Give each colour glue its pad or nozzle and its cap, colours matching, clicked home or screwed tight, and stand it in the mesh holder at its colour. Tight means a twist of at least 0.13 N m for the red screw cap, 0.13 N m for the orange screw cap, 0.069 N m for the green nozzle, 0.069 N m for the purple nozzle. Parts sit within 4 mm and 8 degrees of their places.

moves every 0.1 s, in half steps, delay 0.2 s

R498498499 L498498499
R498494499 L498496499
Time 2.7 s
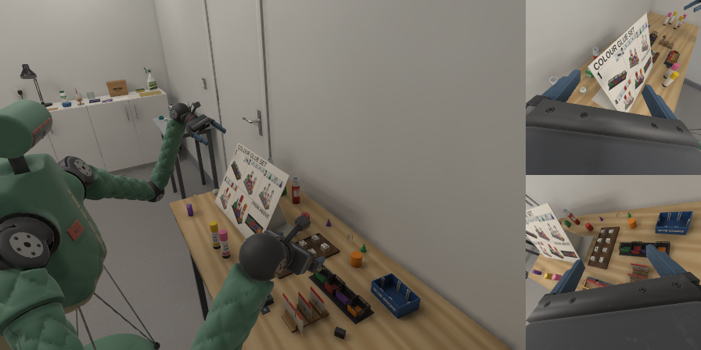C526 R515627413539554575579522443110e422688323 L440612589577544454443515419110e336695629

R498488499e505494506 L498490499e502494499
R498480499e503484505 L498480499e502484499
R498472499e503476505 L496470501e503474497
R496464499e503468505 L496464501e503468497
R496458499e503462505 L498458499e503462497
R498448499e505454506 L498450499e504454499
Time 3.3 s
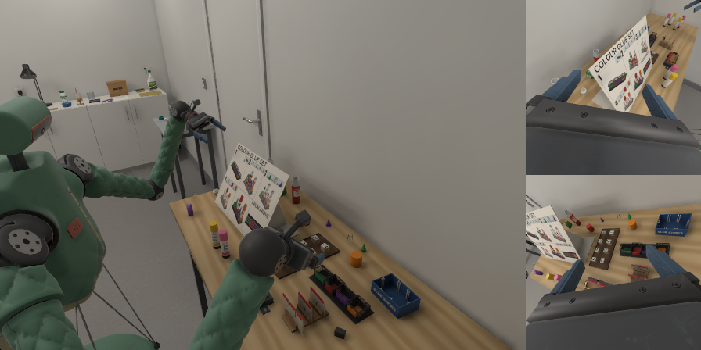C526 R516623413539554575579522443110e422685323 L440608589577544454443515419110e336692629

R498442499e509450505 L498442499e508448502
R498444499e509452505 L498442499e510448503
R498450499e506456506 L498448499e506454500
R498456499e503458505 L498456499e503458497
R498454499e503458505 L498454499e501458496
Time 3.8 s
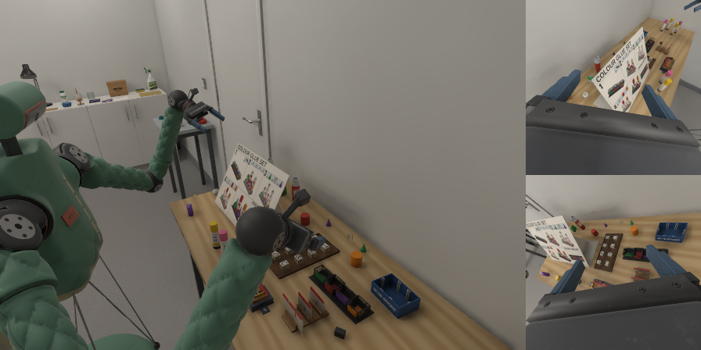C526 R515609413539554575579522443110e423671323 L440594589577544454443515419110e337677630

R496450499e505456506 L496450499e504454499
R498450499e505456506 L496452499e504456499
R498454499e505458506 L498454499e503460497
R498456499e504460507 L498456499e503460497
R498454499e504458507 L498454499e503458497
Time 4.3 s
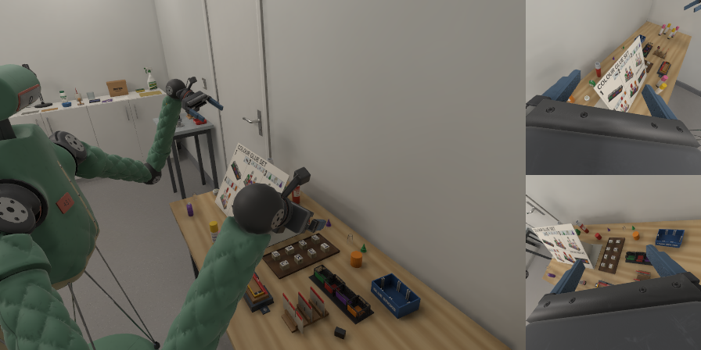C526 R515599413539554575579522443110e423661323 L440584589577544454443515419110e337668630

R498450499e505454506 L496450499e504456499
R496454499e503456505 L496452501e505456497
R496452499e505456506 L498452501e504456499
R498452499e505458506 L498454499e505458497
R498454499e505460506 L498456499e505460497
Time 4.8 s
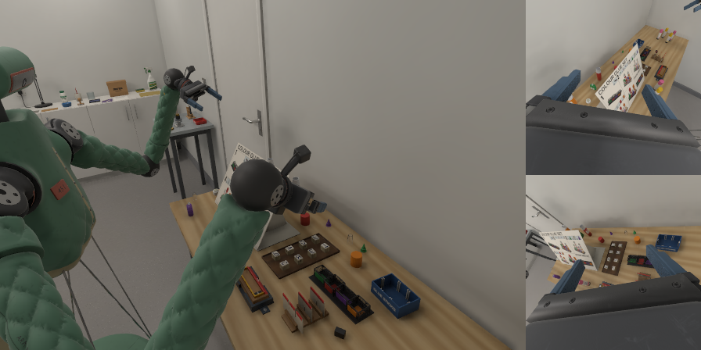C526 R515588413539554575579522443110e423650323 L440573589577544454443515419110e337657630

R498454499e505460506 L498454499e504458499
R498454499e504458507 L498454499e504456499
R496454499e504458507 L496452499e505456497
R496454499e504458507 L496454499e505458497
R498452499e505456506 L496452499e505458497
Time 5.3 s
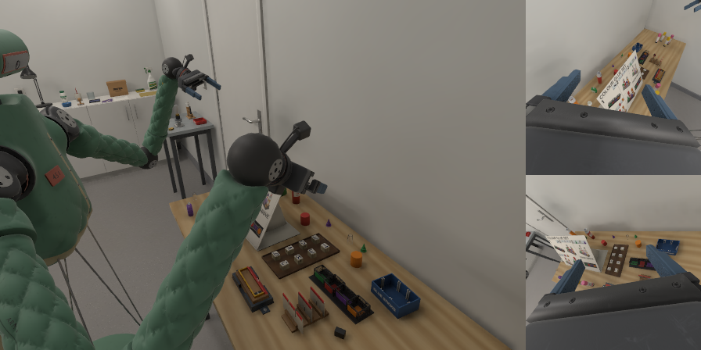C526 R516575413539554575579522443110e423637323 L440561589577544454443515419110e337643630

R498450499e506454506 L498452499e504456499
R498454499e505458506 L498454499e504458499
R496456499e504460507 L498456499e505460497
R496456499e504460507 L496456499e505460497
R498452499e506458508 L496452499e505456497
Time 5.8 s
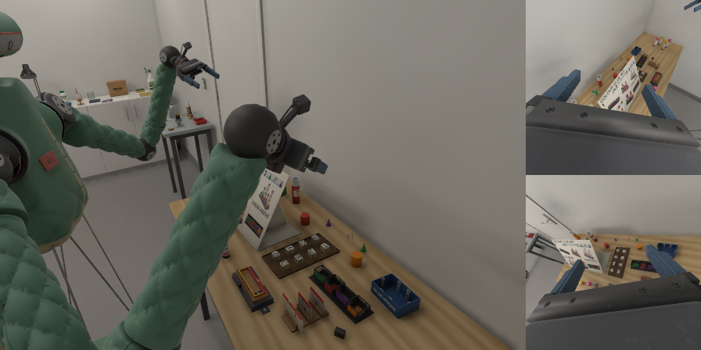C526 R516565413539554575579522443110e423627323 L440550589577544454443515419110e337634630

R498452499e506456506 L496452501e504456499
R498454499e505458506 L498454499e505458497
R497460497e502462507 L498460499e502462494
R496468499e498466508 L496468499e500468492
R496474499e500474506 L496474499e500476494
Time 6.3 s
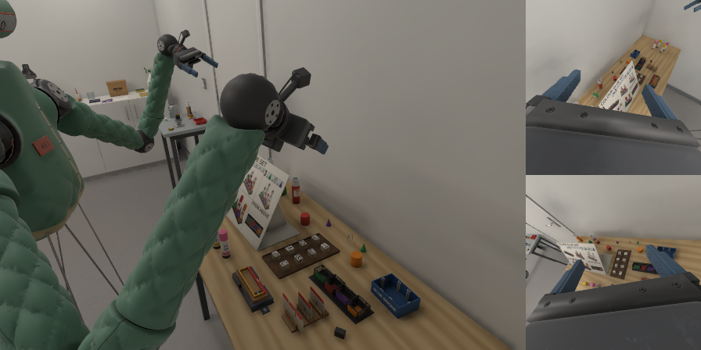C526 R516554413539554575579522443110e423616323 L440539589577544454443515419110e337623630

R498484499 L496486499
R498492499 L498492499
hold
hold
hold
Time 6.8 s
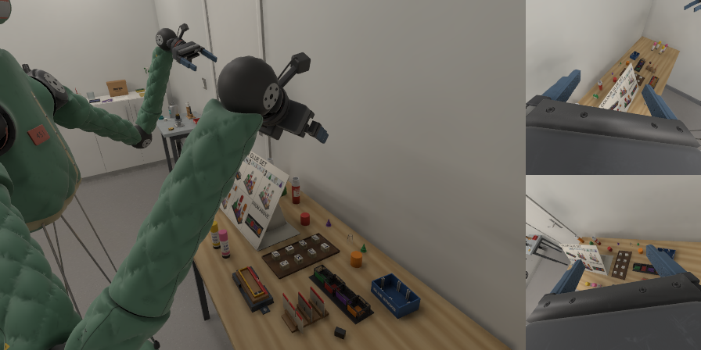C526 R515549413539554575579522443110e422611323 L440534589577544454443515419110e336618629

hold
B501499500
B505496499
B513491497
B521486496
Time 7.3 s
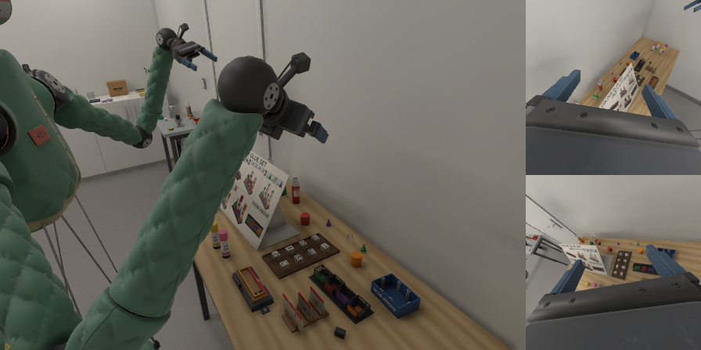C526 R515549413539554575579522443110e422611323 L440534589577544454443515419110e336618629

B527482495
B531479494
B533478493
B532478493
B529480494
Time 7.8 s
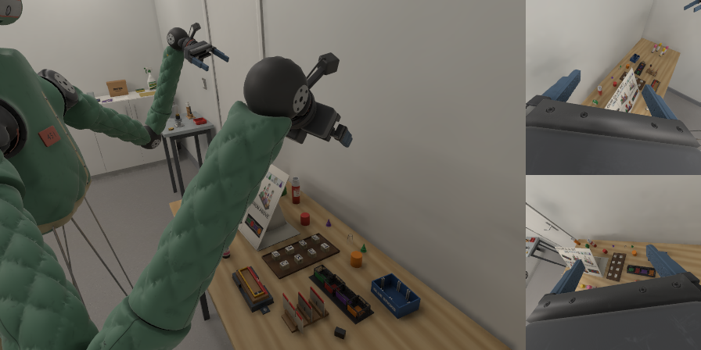C526 R530550404540554574578522442110e436611315 L458535581576545453442515420110e356618622

B524484495
B517489497
B508494498
hold
hold
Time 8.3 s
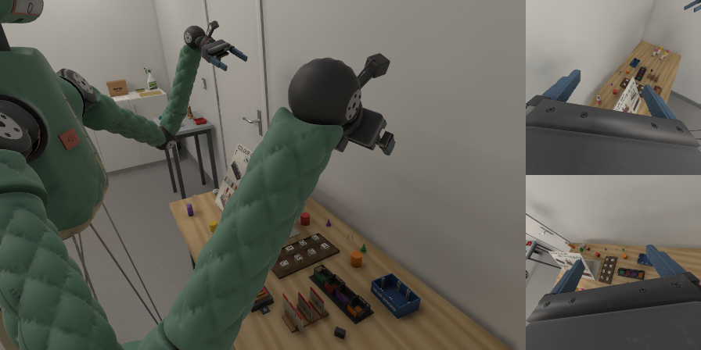C526 R542550395541554574577522440110e445611309 L473534573575545452441515421110e369618618

hold
hold
hold
hold
hold
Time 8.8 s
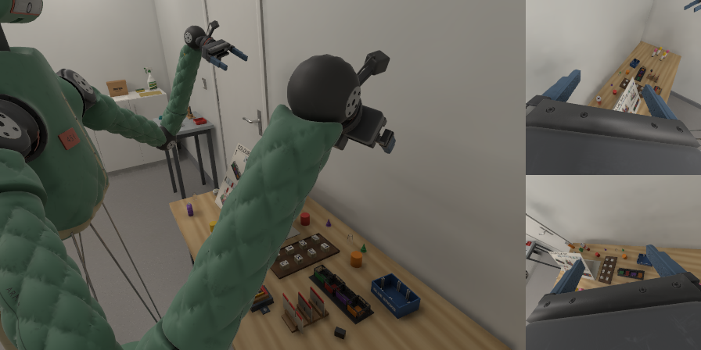C526 R541549395542554573577522440110e445611308 L472534573575544452441515421110e370618617

hold
hold
hold
L496502499502500501460
L496508499504500501460
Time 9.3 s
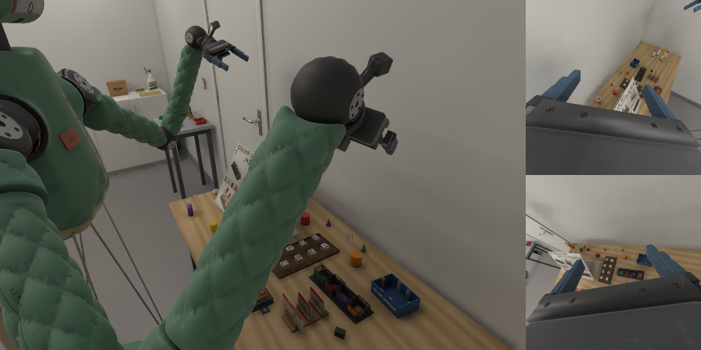C526 R542549394542554573577522440110e445611308 L473534573575544452441515421110e370618617

L490526499509500504460
L480548497516500510460
L468576496525500515466e449500511
L462598496532500519500e436500514
L457612499536500522500e428496516
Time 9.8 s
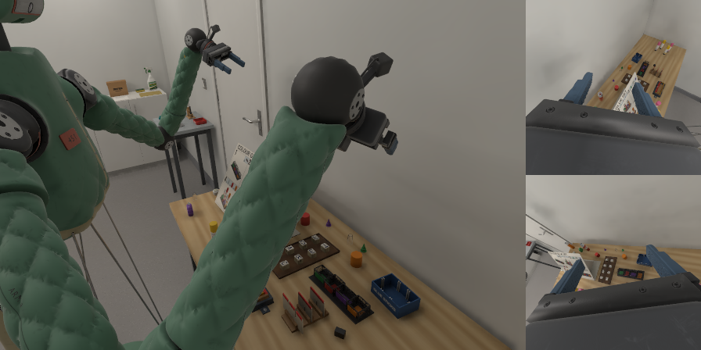C526 R542549395541554574577522440110e445611308 L471540573574550455440518422064e365618618

L457612499536500522500e428492516
L452616502536502522500e425494511
L449616505532506521500e424498505
L444616508527508522500e418504499
L439616513523510521500e413506494
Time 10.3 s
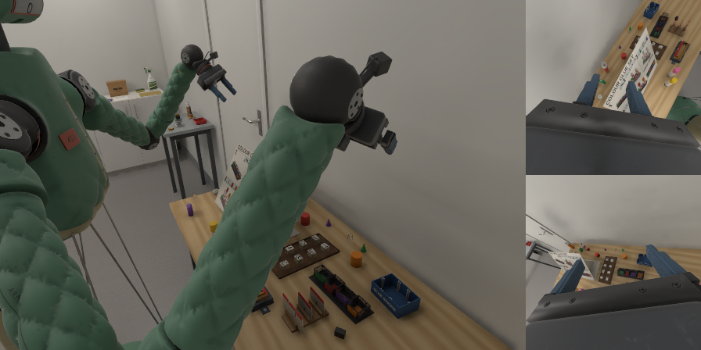C526 R542549395542554574577522440110e445611308 L460571573561575475435530430048e341618622

L436610516520510518500e410510487
L433612518516512517500e408516480
L432610515512514516500e408518472
L431610511509514515500e408518465
L429608502505514514500e409518460
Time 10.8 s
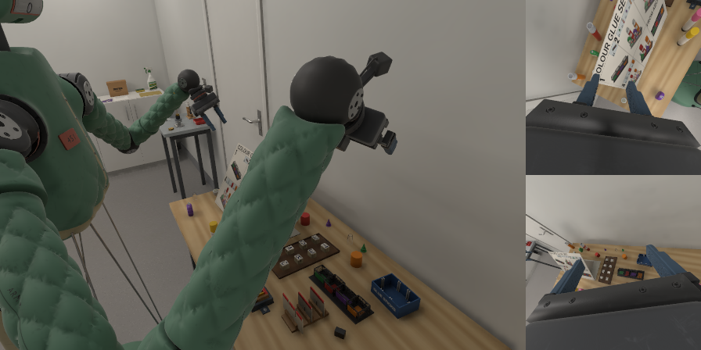C526 R542549395542554574577522440110e445611308 L446598576548587485425531442048e321621618

L427610495500514515500e410520456
L426610483494514515500e416520451
L429606473488514513500e423518449
L429602463484514512500e427518446
L431598457481512509500e430518442
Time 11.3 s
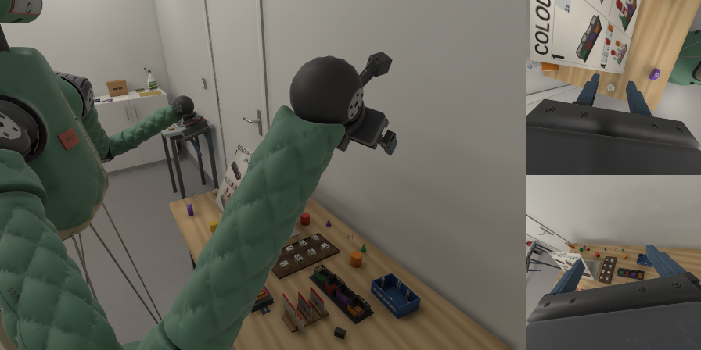C526 R542549395542554574577522440110e446611309 L428627576534592481415522453048e295626606

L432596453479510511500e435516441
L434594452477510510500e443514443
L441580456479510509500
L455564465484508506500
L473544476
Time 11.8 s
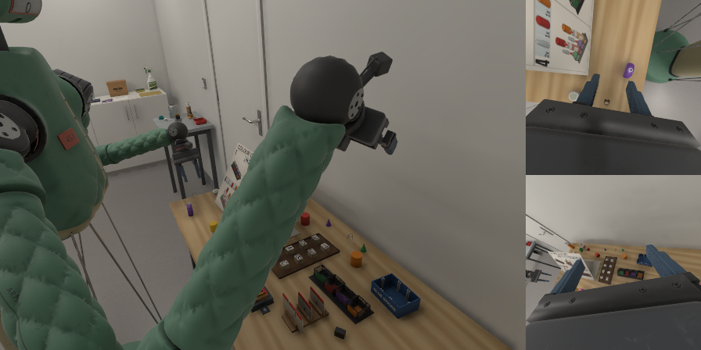C526 R542549394542554574577522440110e446611309 L409656564521589460408505461048e272631587

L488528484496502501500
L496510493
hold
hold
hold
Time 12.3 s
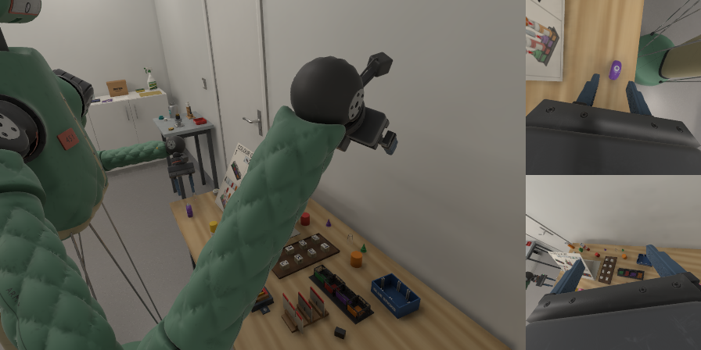C526 R542549394542554574577522440110e446611309 L404664559518587454407500463048e269631584

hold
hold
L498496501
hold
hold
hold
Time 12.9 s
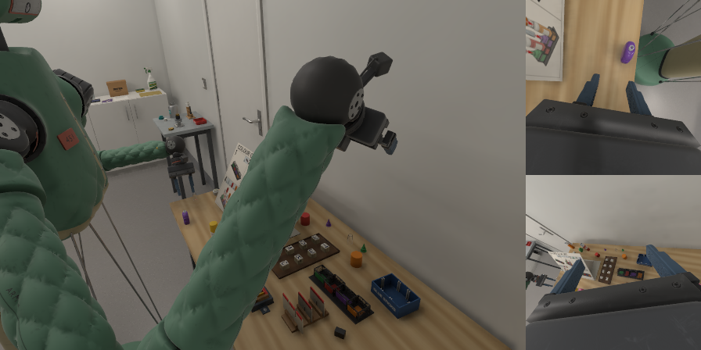C526 R542549394542554574577522440110e446611309 L404664559518587454407500463048e269631584

L496490493
L494482484498500499500
L492482467494500498500
L490488450492500498500e498518477
L490498444492500498500
L491506448494500498500
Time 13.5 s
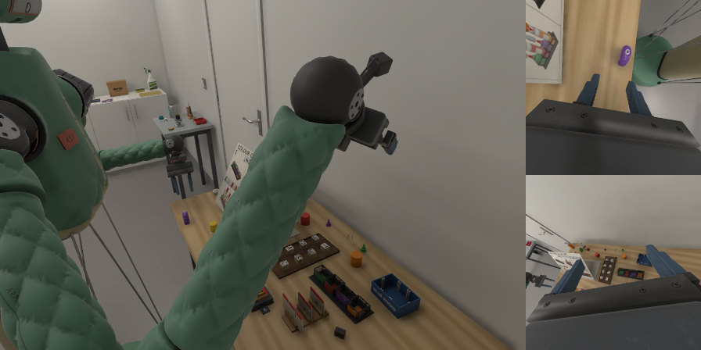C526 R542549394542554573577522440110e446611309 L404662556519586453407500463048e268631583

L496514462
L500518477
L503514490
hold
hold
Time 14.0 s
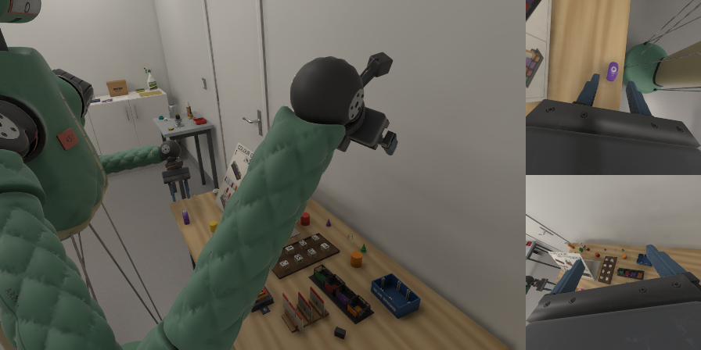C526 R542549394542554574577522440110e446611309 L403664544519584450407499463048e267635577

hold
L499506496
L501516490501500498500
L505532483
L509542475499502498500e513524481
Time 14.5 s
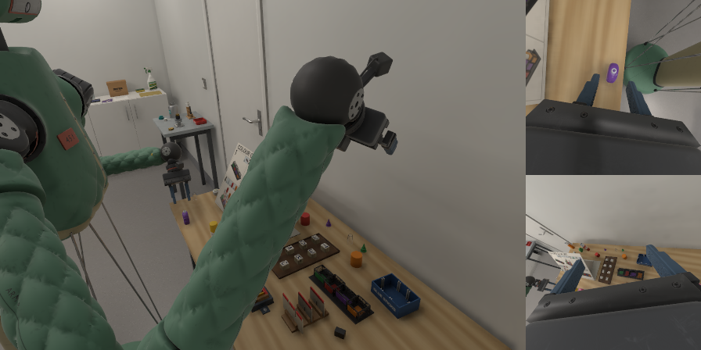C526 R542549394542554574577522440110e446611309 L403666544519584450407500463048e267635577

L509540475e515526481
L507532481e512520485
L504522486
L500514492
L499506496
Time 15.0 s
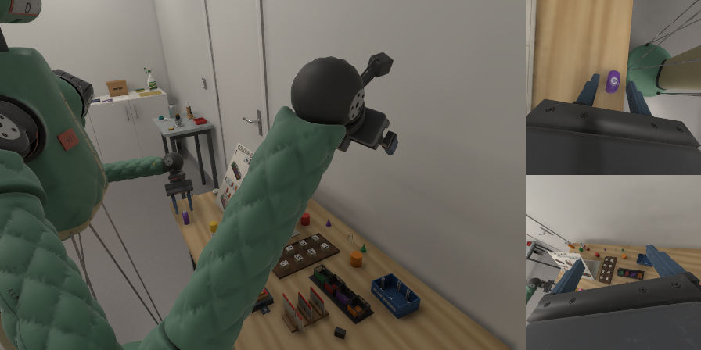C526 R542549394542554574577522440110e446611309 L405675538520584449407501464048e268639573

L498502499
hold
L498498501500500500473
hold
L498498501
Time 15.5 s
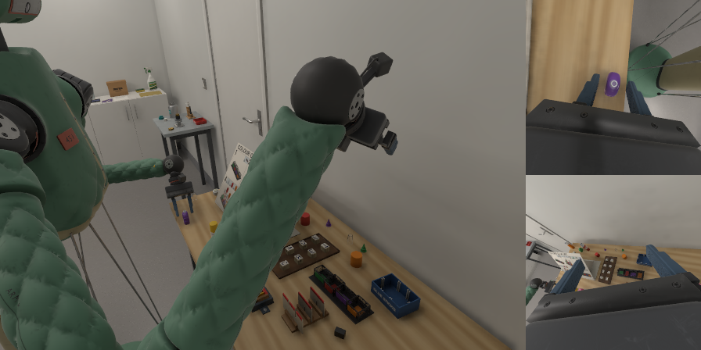C526 R542549394542554574577522440110e446611309 L405677537520584449407501464048e269640572

hold
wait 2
L498486501
L499474502
L501462502
L507454504e523506516
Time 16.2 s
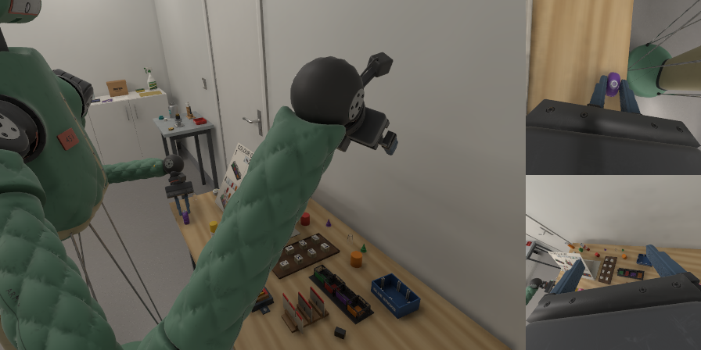C526 R542549394542554574577522440110e446611309 L405676537520584449407500464023e269640572

L523438506500498500500e543512524
L540424513e565516536
L556406517500498500500e588518550
L563394519e606518559
L567388520500498500500e618514564
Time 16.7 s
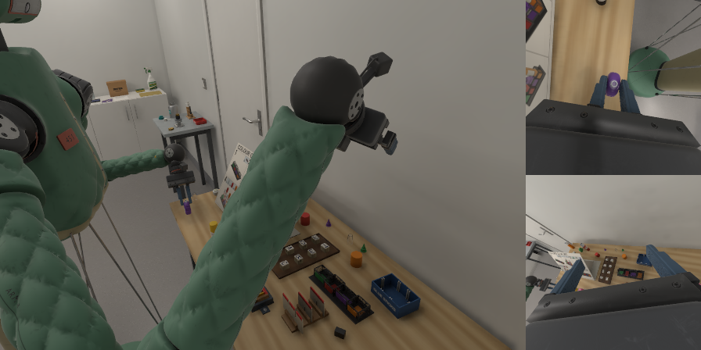C526 R542549394542554574577522440110e446611309 L412660539520584450407500463023e280642580

L568386518e626508564
L566390507498498499500
L569392496498496499500
L569396481
L568404470501498498500e635446585
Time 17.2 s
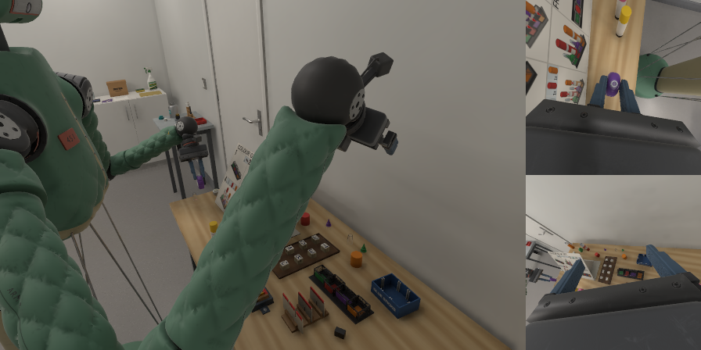C526 R542549395542554573577522440110e446611309 L428635542521584450408500462023e304643593

L563416459501498498500e621420596
L558420451500496500500e628442565
L555428440498496499500e639490508
L556430430498496499500e651510478
L556432420e657512463
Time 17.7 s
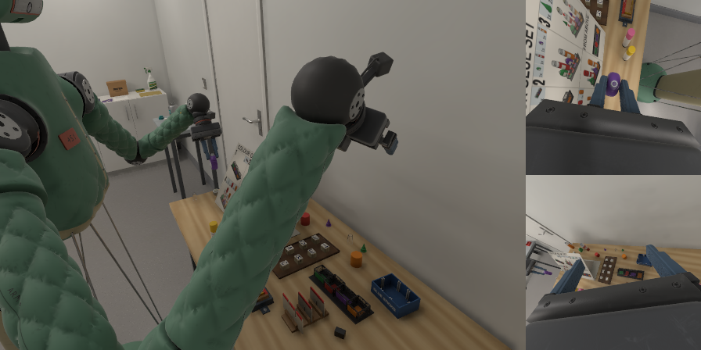C526 R542549394542554573577522440110e445611308 L445612534522584451409500459023e337631611

L559436408499496498500e662510452
L559444402e657508440
L560452398498496499500e651504428
L565462393e644488435
L568480392500496500500e625450473
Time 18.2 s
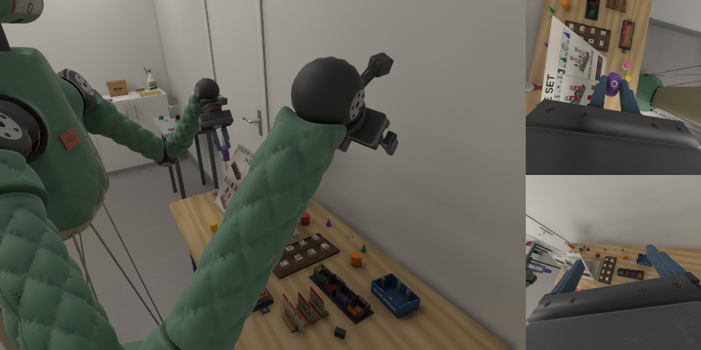C526 R542549394541554573577522440110e446611308 L461597513524584451410501456023e376633602

L571496395e608442483
L574510400499496498500
L574524400
L573536405498498499500
L576546406498498499500
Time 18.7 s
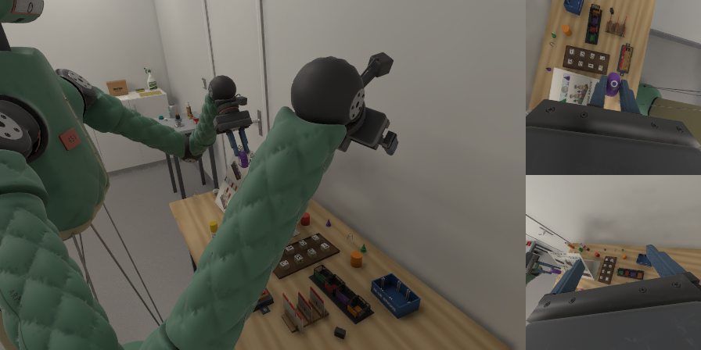C526 R542549394542554573577522440110e445611308 L479593485525584452411500454023e408625590

L575556412e545524417
L572562416499496498500e536526418
L571568419e531522423
L570572423e528518427
L569578427e523518428
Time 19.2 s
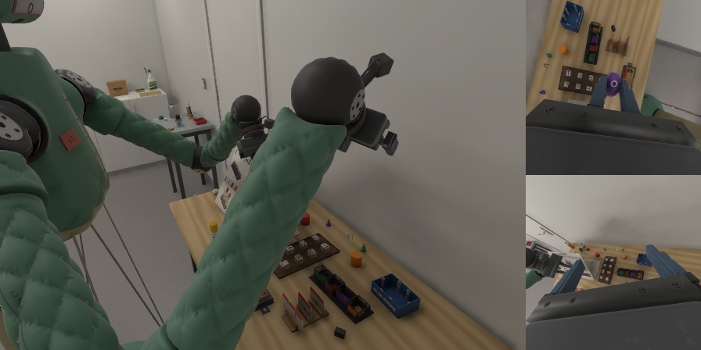C526 R542549394542554574577522440110e446611308 L499605460526584452412500452023e422629570

L568580429e521518427
L569584427500498500500e522516425
L568584429e522512423
L568584429e523510421
L567582433499498498500
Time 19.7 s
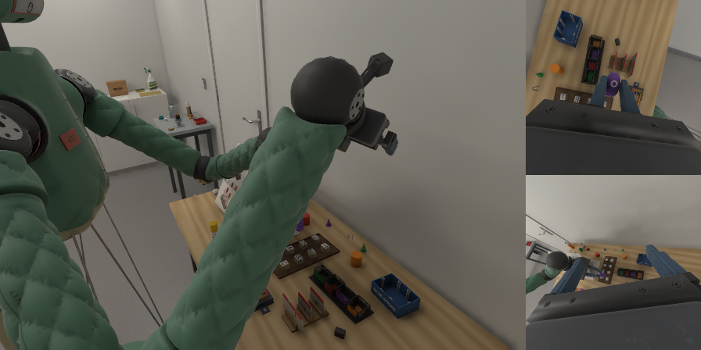C526 R542549394542554573577522440110e445611308 L520627438526584453413500451023e430634548

L567584433
L564582436
L560580439
L548572451498498499500
L531558469e507504444
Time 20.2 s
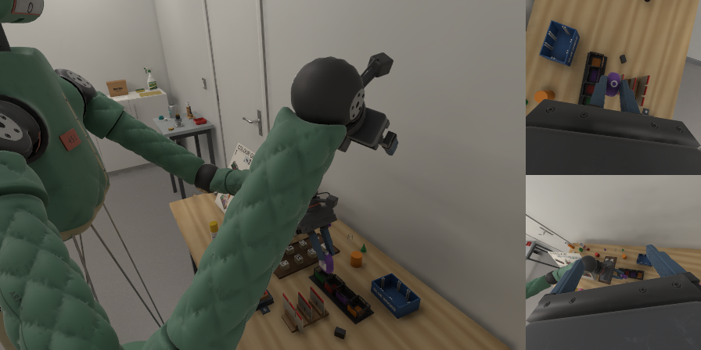C526 R542549394542554573577522440110e446611308 L537648419527584453413500451023e436634530

L516544488501498498500
L504538499501498498500
L499526504
L497514503
L499502502
